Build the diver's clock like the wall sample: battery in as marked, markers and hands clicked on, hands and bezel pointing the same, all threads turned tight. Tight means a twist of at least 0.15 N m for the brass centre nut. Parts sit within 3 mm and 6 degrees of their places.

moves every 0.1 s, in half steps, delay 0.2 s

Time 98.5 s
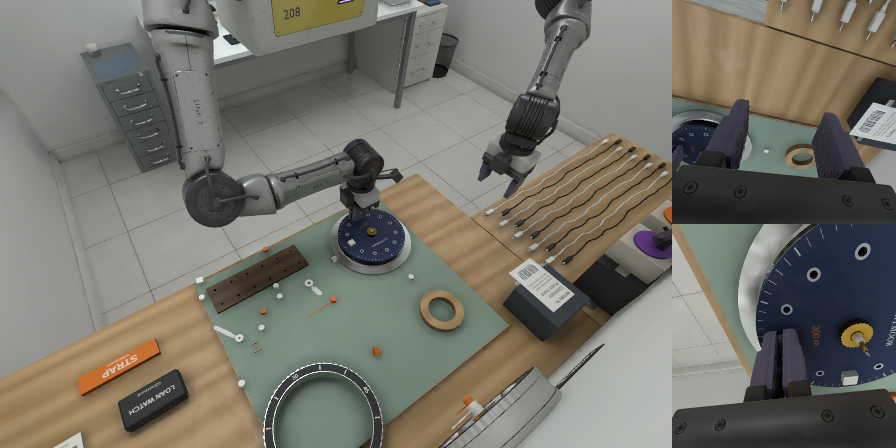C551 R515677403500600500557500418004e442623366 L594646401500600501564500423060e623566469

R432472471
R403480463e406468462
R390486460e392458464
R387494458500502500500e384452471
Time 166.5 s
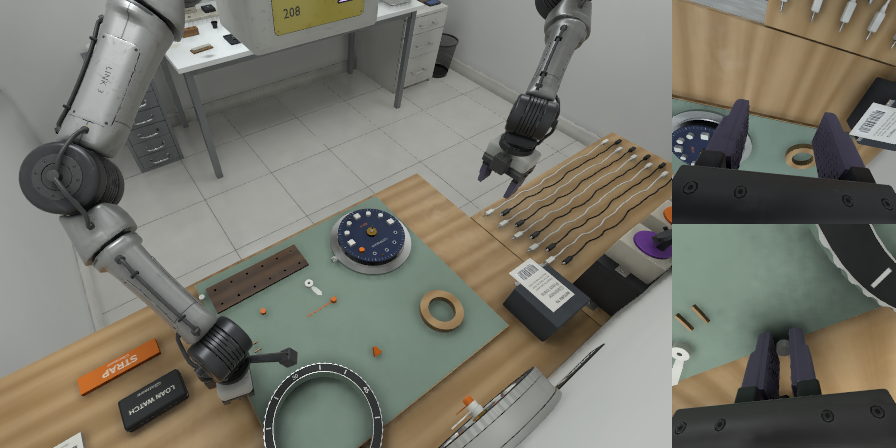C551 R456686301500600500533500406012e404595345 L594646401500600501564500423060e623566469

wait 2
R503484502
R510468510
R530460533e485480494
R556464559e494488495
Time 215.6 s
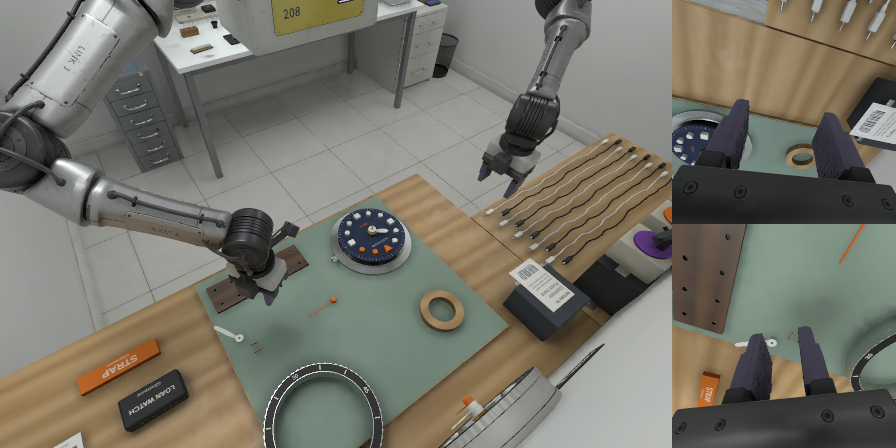C551 R463663335500600500593500462027e391583344 L594646401500600501564500423060e623566469

R462564464500502500500
R485564486
R497546498
R500524500
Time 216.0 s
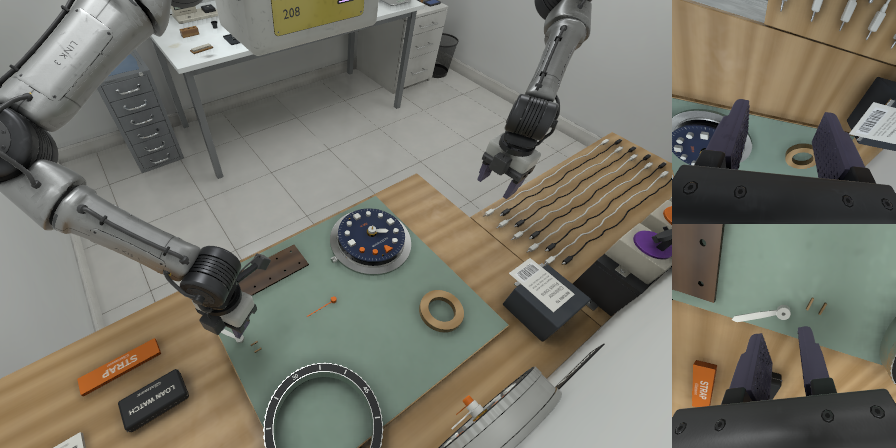C551 R451673324500600500592501460027e387580346 L594646401500600501564500423060e623566469

hold
R500502500
hold
hold
hold
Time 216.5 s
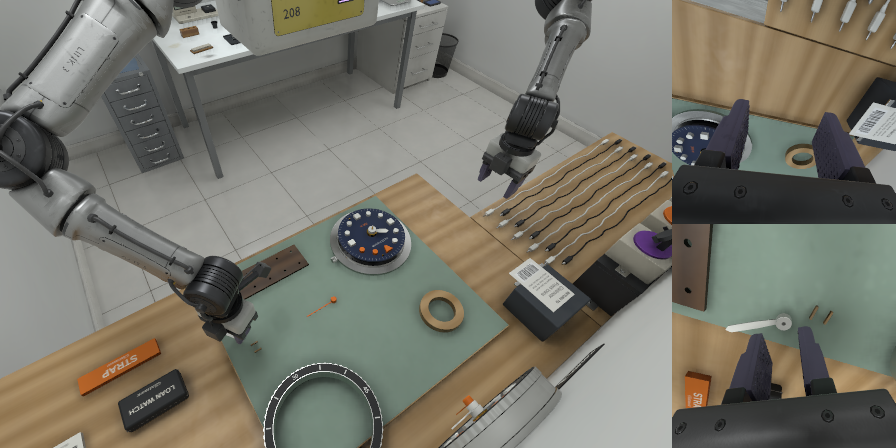C551 R451677324500600500592500460027e388584347 L594646401500600501564500423060e623566469

R502514501
R502528501
R500536503
R499534502
R500530500e513512500
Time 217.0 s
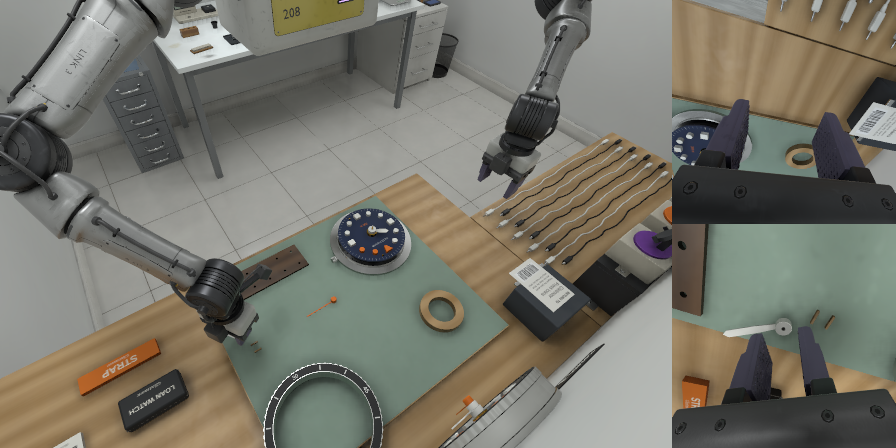C551 R451680324500600500592500460027e390585347 L594646401500600501564500423060e623566469

R500524500498502499500e511508498
R503514500
R499506502500500500500
R500500500
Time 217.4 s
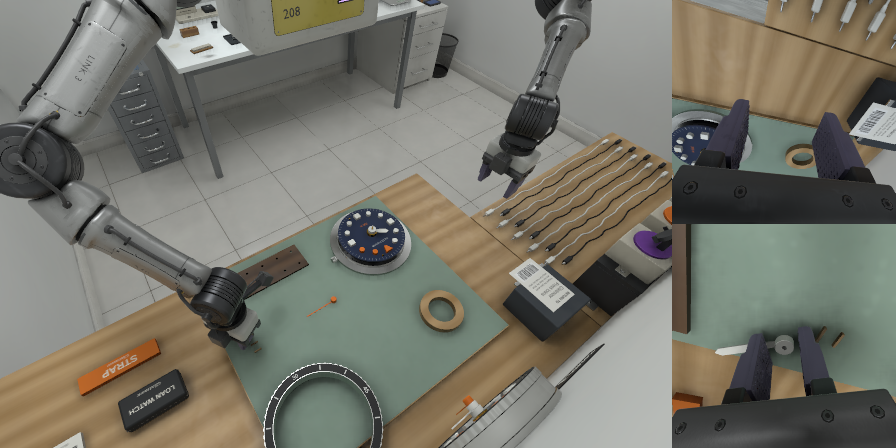C551 R451687324500600500592500460027e392588347 L594646401500600501564500423060e623566469

R498498499500500500472
hold
R500500500
hold
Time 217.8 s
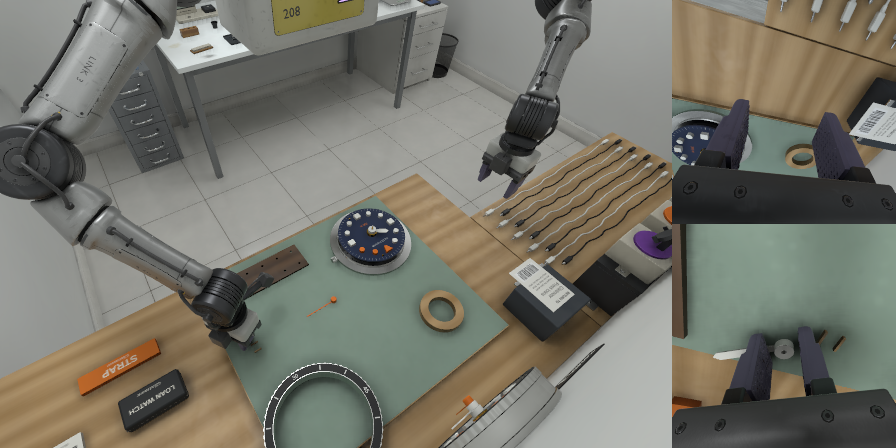C551 R451687324500600500592500460027e393589347 L594646401500600501564500423060e623566469

hold
hold
hold
hold
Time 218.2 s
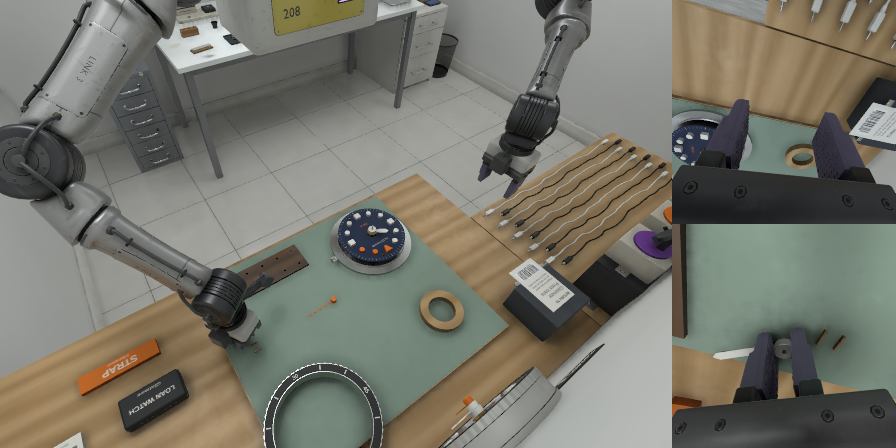C551 R451687324500600500591500460015e393589347 L594646401500600501564500423060e623566469

R502484501
R506466505500496500500
R524452521500484500500
R548446543500472500500
R564442561500462500500
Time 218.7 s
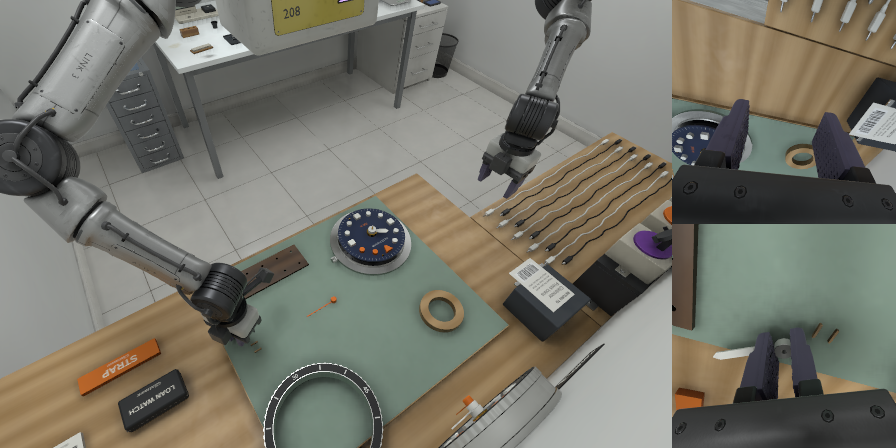C551 R452682325500600499592500462015e391587347 L594646401500600501564500423060e623566469

R574440568502456501500
R581448573502450501500
R585462576500448500500
R589480581501446498500
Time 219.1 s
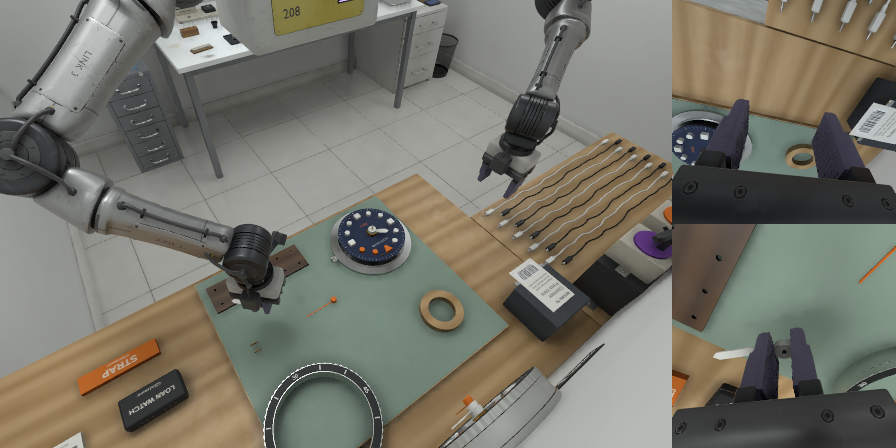C551 R466670338500600499599500490015e393585345 L594646401500600501564500423060e623566469

R591492583501446498500
R592498584502446501500
R592500584500446500500
R591500583500446500500
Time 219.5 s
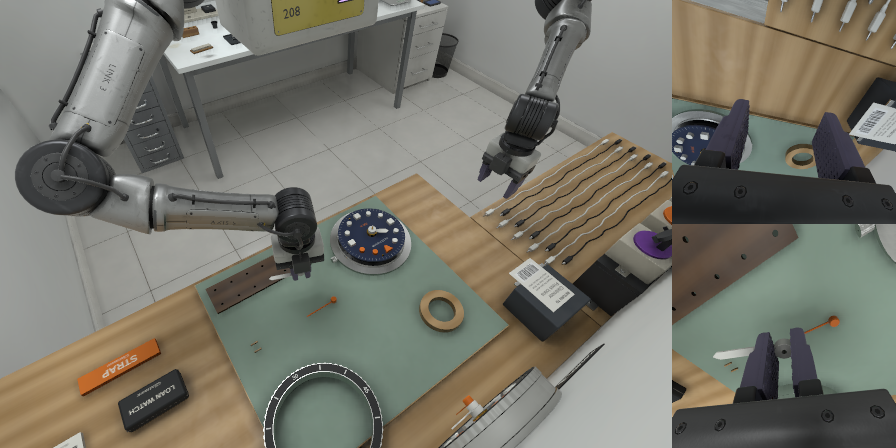C551 R485666355500600500596500529015e406591342 L594646401500600501564500423060e623566469

R589502581500446500500
R591506583500444500500e615524506
R590510580500446500500
R582512574500450500500
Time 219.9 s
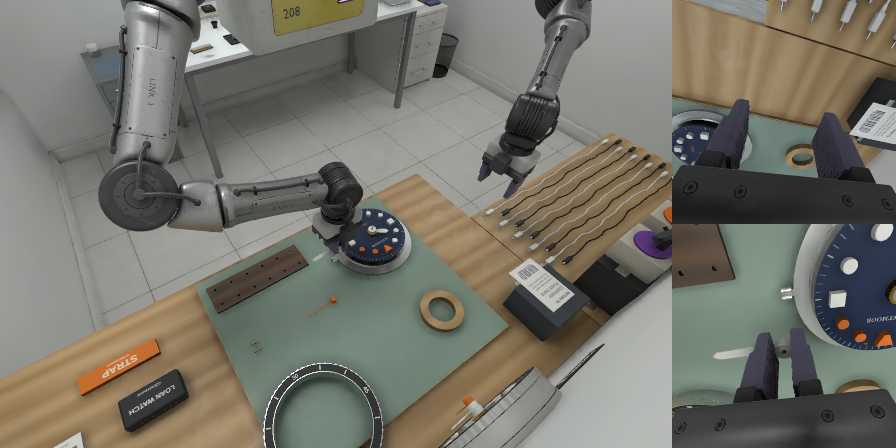C551 R504666373500600500576500565015e428599342 L594646401500600501564500423060e623566469

R571514565500458500500
R553512550501468498500
R535506534501478498500
R516502515500490500500
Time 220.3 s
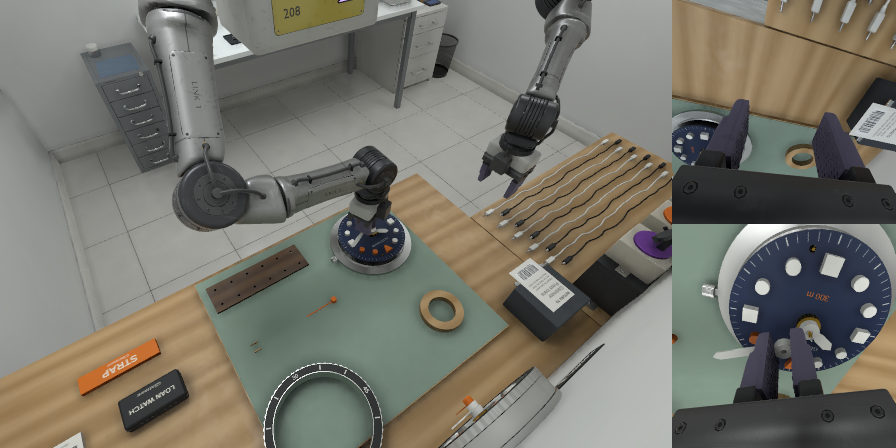C551 R520669388500600499550501587015e451603346 L594646401500600501564500423060e623566469

hold
hold
hold
hold
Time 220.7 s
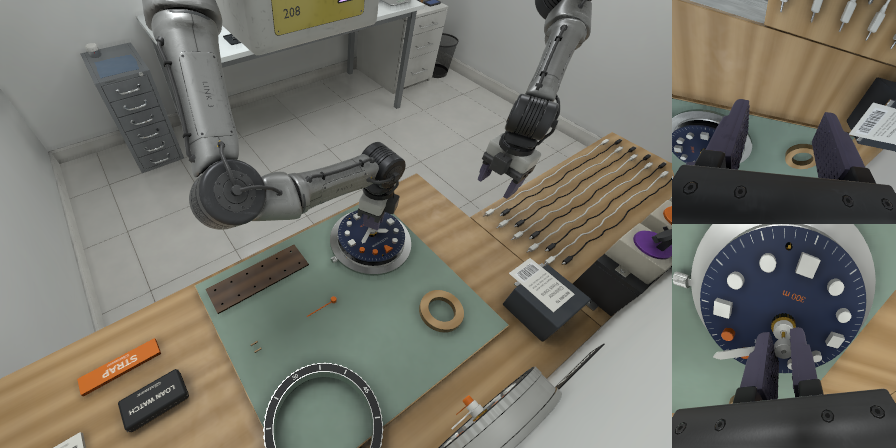C551 R524670391500600500543500590015e457604348 L594646401500600501564500423060e623566469

R500506500502500501500
R500512500
R500514500
R499512502
R499510502
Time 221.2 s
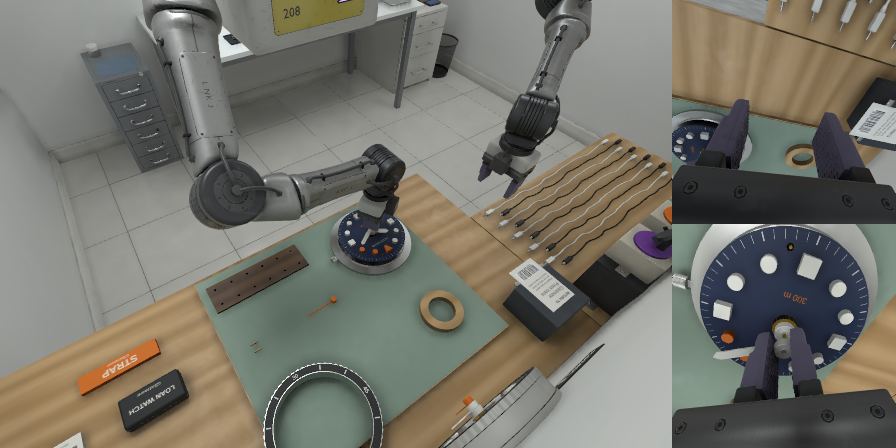C551 R523671391499600500544500590015e457605348 L594646401500600501564500423060e623566469

R500508500
R500508500
R500506500
R502506501
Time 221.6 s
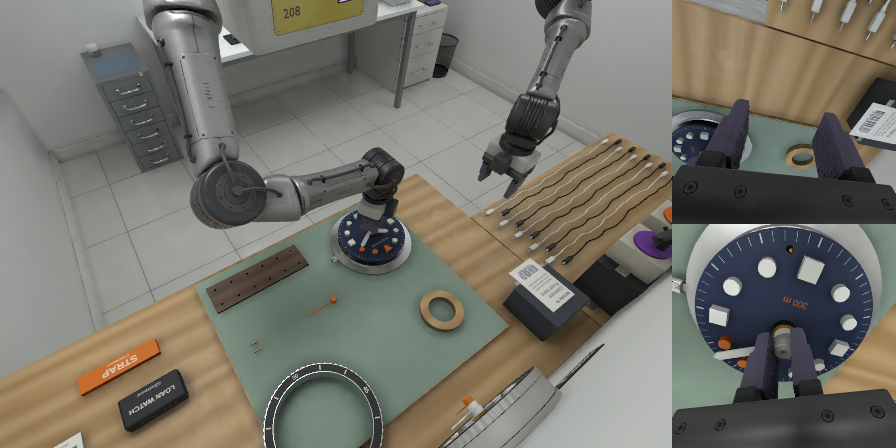C551 R523673391500600500544500590015e457605349 L594646401500600501564500423060e623566469

R500506500
R500504500
hold
hold
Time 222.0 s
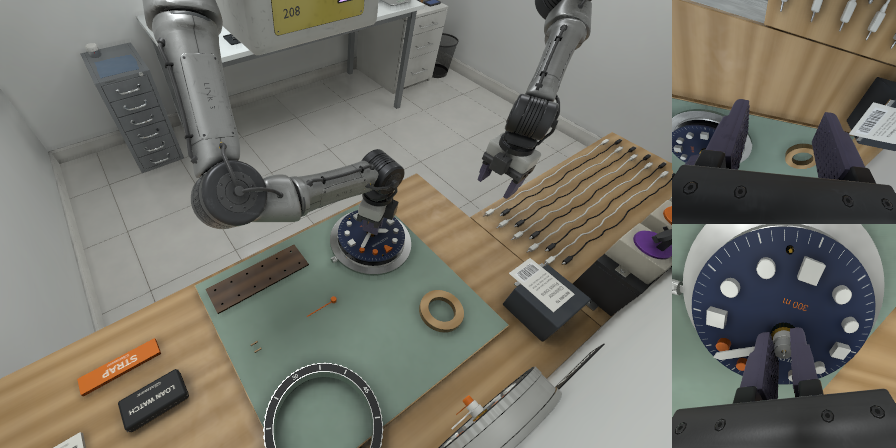C551 R524674391500600500544500590015e457606349 L594646401500600501564500423060e623566469

R500510500
R500516500
R500522500500502497500
R500528500
R500528500500500500500
R500524500
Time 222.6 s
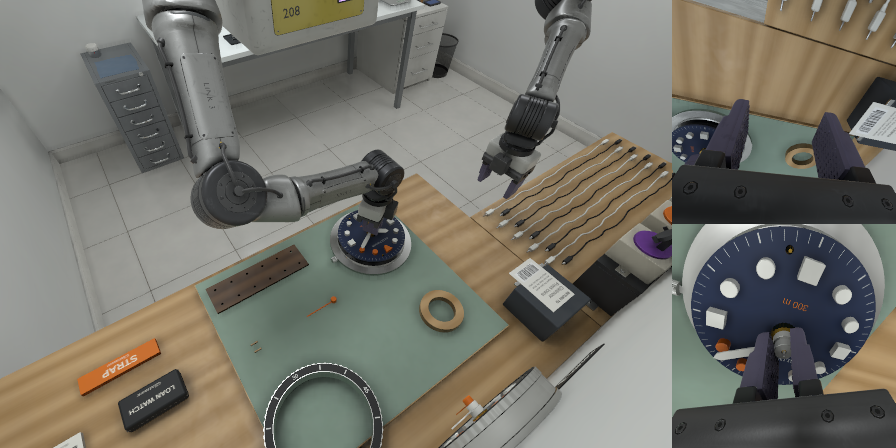C551 R524675391500600500544500590015e457606350 L594646401500600500564500423060e623566469

R500514500
R500506500
R500504500
hold
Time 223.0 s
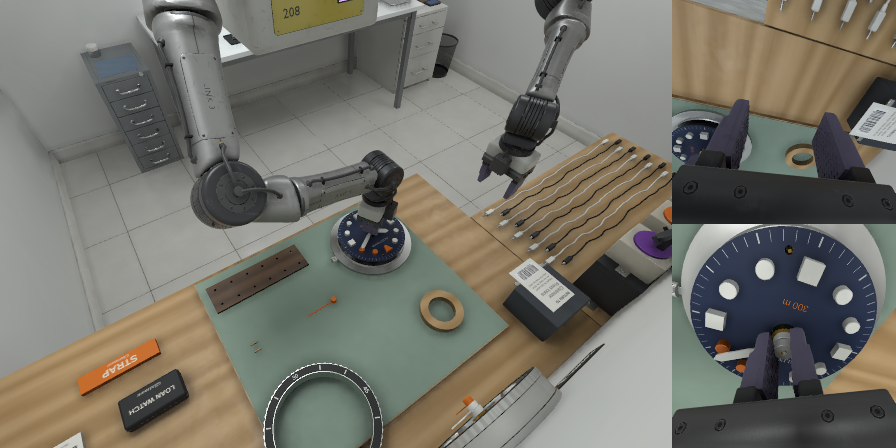C551 R524675391500600500544500590015e457606350 L594646401500600501564500423060e623566469

hold
hold
R500502500500498500510
R500502500500496500507
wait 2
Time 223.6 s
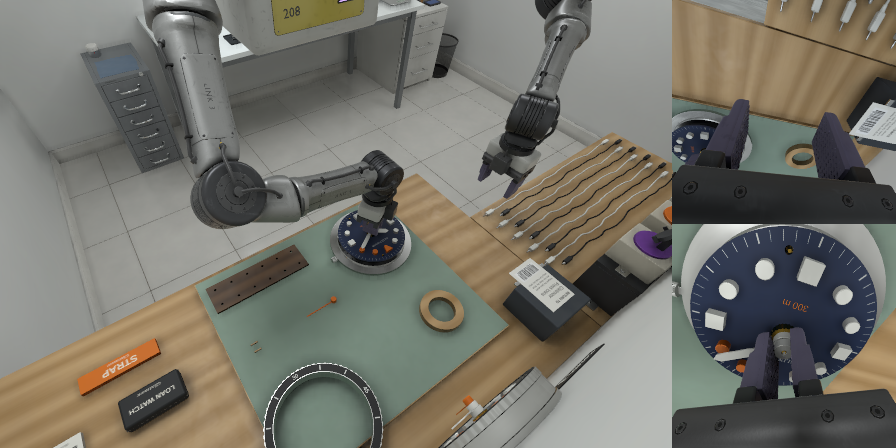C551 R524675391500600500544500590015e457606350 L594646401500600501564500423060e623566469

hold
hold
hold
hold
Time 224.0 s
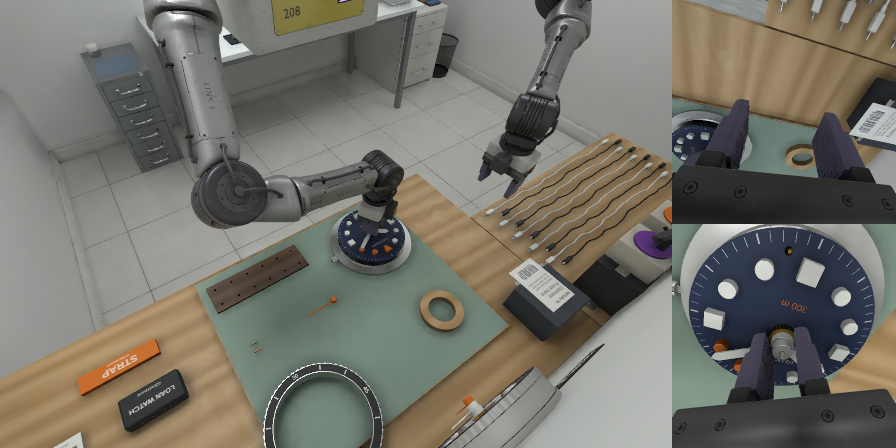C551 R524675391500600500543500590022e457606350 L594646401500600501564500423060e623566469

R498484496
R496468489500504500503
R482464461500514500500
R463470430500524500500
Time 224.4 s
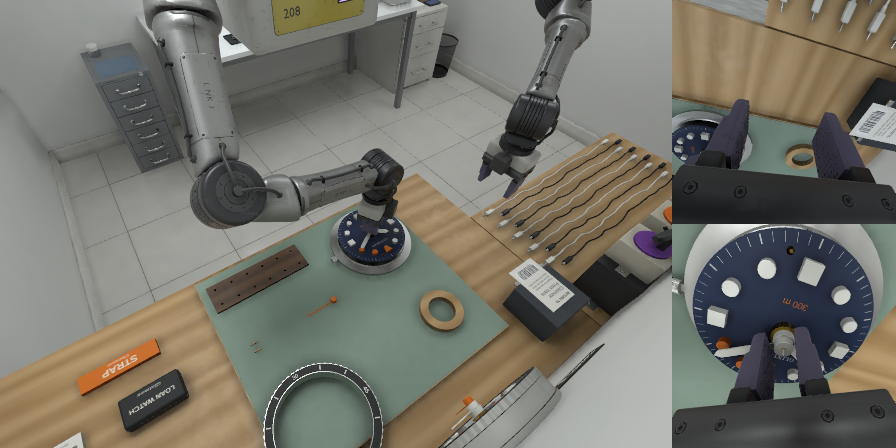C551 R523672391500600500543500590022e457605349 L594646401500600501564500423060e623566469

R446480405500532500500
R442490394500536500500
R441502391500538500500
R443512392500536500500
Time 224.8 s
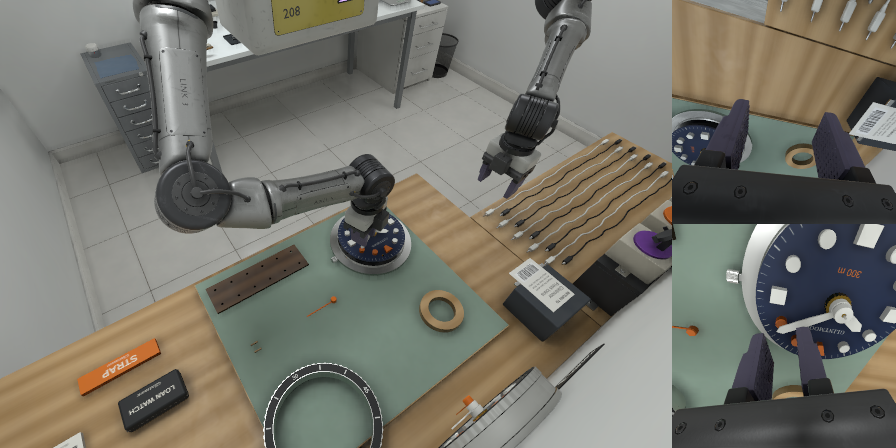C551 R515667375500600500559500580025e446600342 L594646401500600500564500423060e623566469

R448530406500532500500
R457546423500526500500
R470544447500520500500
R481530466499512502500
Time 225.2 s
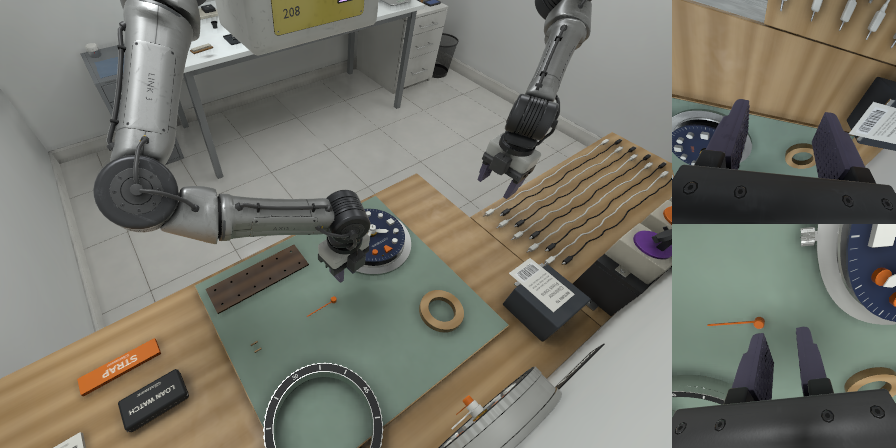C551 R505670356500600500576500565025e430595339 L594646401500600500564500423060e623566469

R490516483
R499506494498502499500
hold
R500500500500500500500
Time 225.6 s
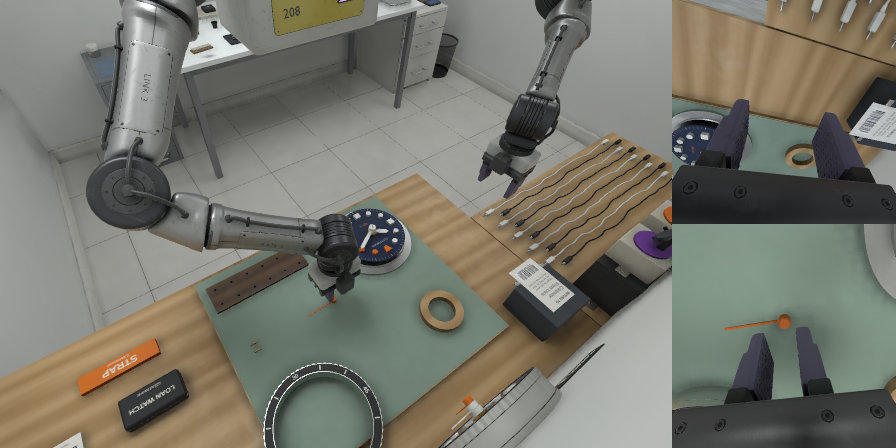C551 R500677347500600500582500557025e427596340 L594646401500600501564500423060e623566469

hold
R500502500
R500514503
R500528503
R499534502
R499534502
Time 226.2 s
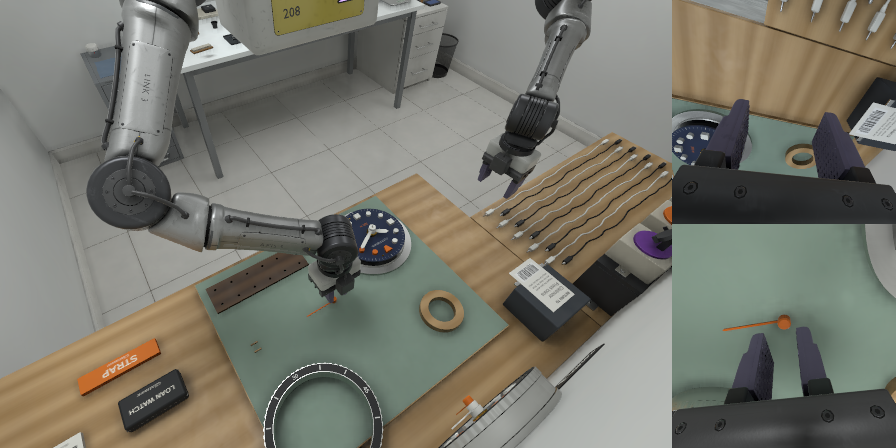C551 R500677347500600500582500557025e427597340 L594646401500600501564500423060e623566469

R499532502
R500526500
R501514498500500500500
R500504500
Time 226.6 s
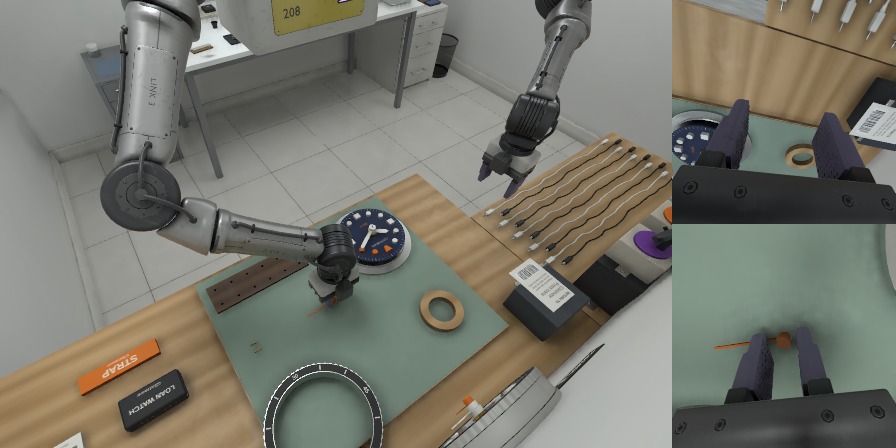C551 R500685348500600500582500557025e428600342 L594646401500600501564500423060e623566469

hold
R500500500500500500475
R500500500
hold
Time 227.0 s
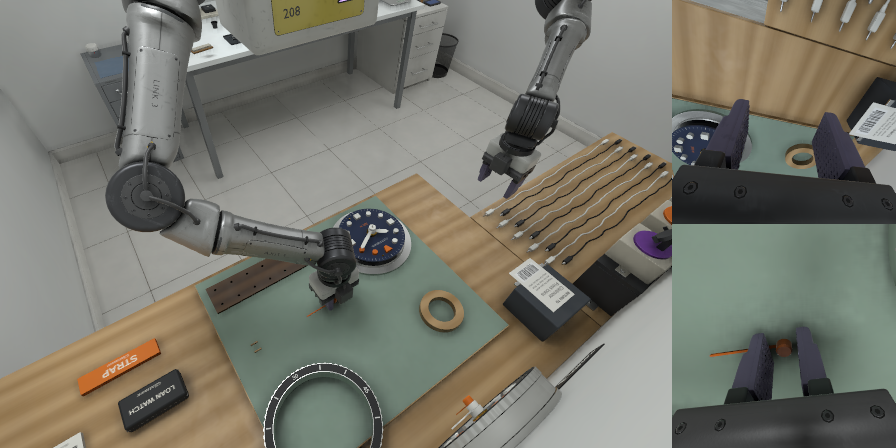C551 R500687348500600500582500557025e429601343 L594646401500600501564500423060e623566469

hold
hold
hold
hold
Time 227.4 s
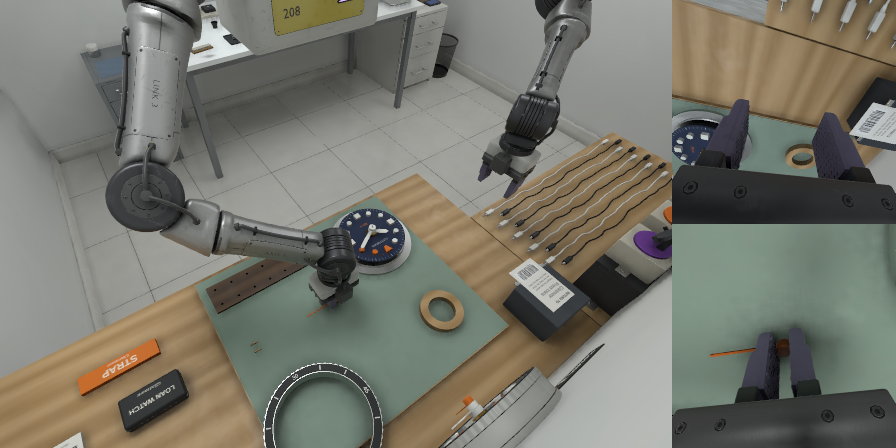C551 R500687348500600500582500557013e429601343 L594646401500600501564500423060e623566469

hold
R500486500
R502468504500504500500
R510448517500520500500
R519434534502536501500
R528428549502550501500
